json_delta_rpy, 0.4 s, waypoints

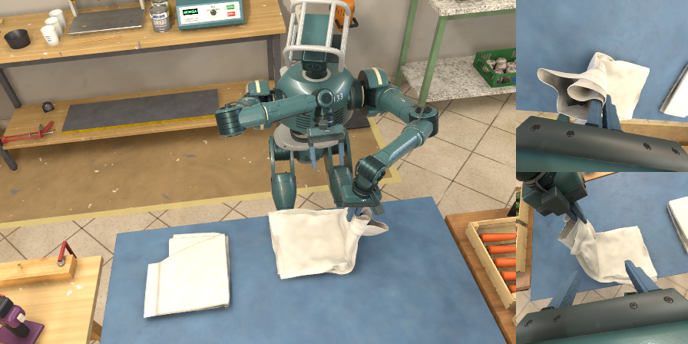R 367 -24 284, 59 1 -81, 1 -100 0, 80. L 542 17 214, 0 -17 -98, 1 -98 17, 4. Base. Camera 1351 -287 1289, -70 2 -72, 10 99 -6

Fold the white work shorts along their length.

{"right": {"position": {"x": 0.3, "y": -0.1, "z": -0.2}}, "left": {"position": {"x": -24.9, "y": 11.9, "z": 0.4}, "rotation": {"roll": 0.1, "pitch": 0.2, "yaw": 0.0}, "grip": 0.00}, "base": {"forward": 22.7, "left": -11.4, "turn_left": -0.1}}
